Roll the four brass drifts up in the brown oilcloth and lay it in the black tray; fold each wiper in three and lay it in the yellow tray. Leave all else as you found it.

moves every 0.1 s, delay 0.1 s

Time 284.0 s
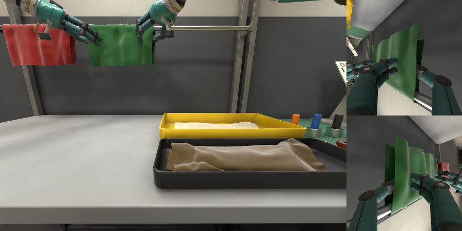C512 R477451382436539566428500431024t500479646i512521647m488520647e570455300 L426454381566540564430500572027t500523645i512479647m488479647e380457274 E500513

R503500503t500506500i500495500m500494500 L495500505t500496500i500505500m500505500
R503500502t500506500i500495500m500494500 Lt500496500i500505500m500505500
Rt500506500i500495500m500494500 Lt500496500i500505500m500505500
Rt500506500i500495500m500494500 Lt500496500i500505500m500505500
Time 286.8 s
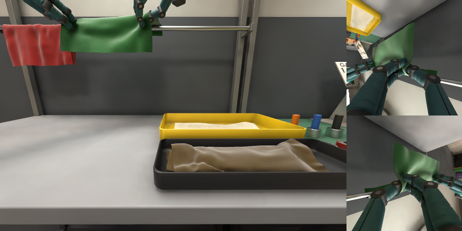C512 R483450346437544564429500430000t500496647i512505647m488504648e588451295 L429451345565545562431500572000t500507646i512498647m488498647e366446243 E500513

R514504473498499498500e519494491 L516500474
R519504476498499498500 L520501477498501502500
R523504480498499498500 L524503481498502502500
R525507485498499498500 L527506486498502502500
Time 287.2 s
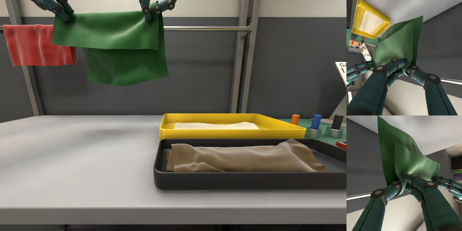C513 R489454334437548561430500428000t500496647i512505647m488504648e595453290 L435455333563549560431500573000t500507646i512498647m488498647e365446235 E500513

R527507488498499498500 L528506489
R529507490498499498500 L529507490499501501500
R529508491498499499500 L529507491498501501500
R529508492498499499500 L529508492498501501500
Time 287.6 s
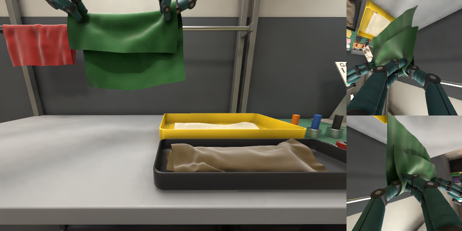C513 R501458329437550559431500428000t500496647i512504647m488504648e607454283 L447458329563551558432500573000t500507646i512499647m488498647e365447239 E500513

R529507493499499498500e527499477 L529508493499501502500
R530507494499499498500 L529508494499501502500
R530508494498499499500 L530508494499501501500
R530507494498499499500 L530508494499501501500e508501522
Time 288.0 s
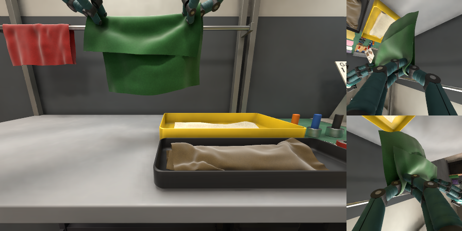C512 R516458327438553558431500427000t500496647i512504647m488504648e619451273 L462458328563554556434500575000t500507646i512499647m488498647e369447251 E500513

R530508494498499498500 L530508494498501501500e509502524
R530507494 L530507494498501501500e511503526
R530508495499499498500 L530508494499501502500
R530508495 L530507494499501502500
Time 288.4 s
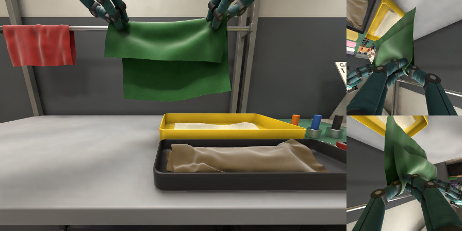C513 R525464323438555556433500426000t500496647i512504647m488504648e625454263 L471465324562556555434500575000t500507646i512499647m488498647e371451256 E500513

R530506495498499499500 L530506494499501501500
R530507495498499499500 L530507495499501501500
R530507496499500498500 L530507495499501501500
R531507496499500498500 L530507495499501501500
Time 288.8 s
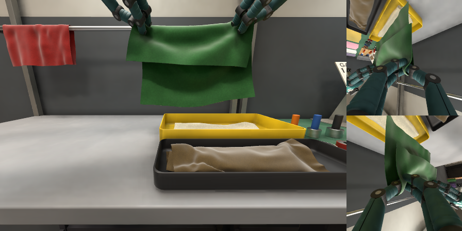C513 R538467321439557554434500425000t500496647i512504647m488504648e632452248 L484468321562558553435500576000t500507646i512499647m488498647e378452268 E500513

R531507497 L530507496499500502500
R531507497499499499500 L530507496498500502500e526498525
R529507497498499498500 L529506497e525496521
R526506498 L525506498499501501500
